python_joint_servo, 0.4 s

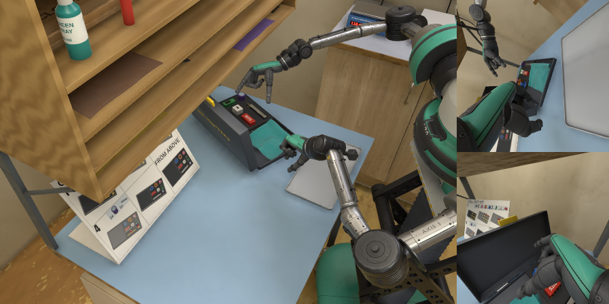R joints 24 80 -34 102 89 -21 39, 539 -331 1004, 27 62 -73, 95 -28 11, 66, tips 15 -9 124, 15 102 125, 7 43 74, -10 40 66, -22 39 59. L joints 62 27 -84 111 36 -52 3, 416 -100 927, 40 1 -91, -17 98 -7, 20, tips 15 -22 125, 15 -72 126, 6 -43 74, -10 -40 66, -22 -39 59. Torso joints 321. Base. Camera 536 775 1846, 6 -70 -71, -100 -8 0
right.servo_j([0.418, 1.405, -0.598, 1.789, 1.558, -0.367, 0.678])
right.gripper.move(0.066)
right.move_thumb(0.015, -0.009, 0.124)
right.move_index(0.015, 0.102, 0.125)
right.move_middle(0.007, 0.043, 0.074)
right.move_ring(-0.010, 0.040, 0.066)
right.move_little(-0.022, 0.039, 0.059)
left.servo_j([1.088, 0.464, -1.463, 1.933, 0.626, -0.908, 0.060])
left.gripper.move(0.020)
left.move_thumb(0.015, -0.022, 0.125)
left.move_index(0.015, -0.072, 0.126)
left.move_middle(0.006, -0.043, 0.074)
left.move_ring(-0.010, -0.040, 0.066)
left.move_little(-0.022, -0.039, 0.059)
torso.move(0.321)
base.move(0.000, 0.000, 0.000)

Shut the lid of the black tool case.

right.servo_j([0.230, 1.110, -0.304, 1.854, 0.637, -0.437, 1.571])
right.move_thumb(0.015, -0.008, 0.124)
right.move_index(0.015, 0.101, 0.125)
right.move_ring(-0.010, 0.041, 0.066)
right.move_little(-0.021, 0.039, 0.059)
left.servo_j([1.075, 0.618, -1.372, 2.050, 0.626, -1.073, 0.315])
left.move_thumb(0.015, -0.021, 0.124)
left.move_index(0.015, -0.072, 0.125)
left.move_middle(0.006, -0.044, 0.074)
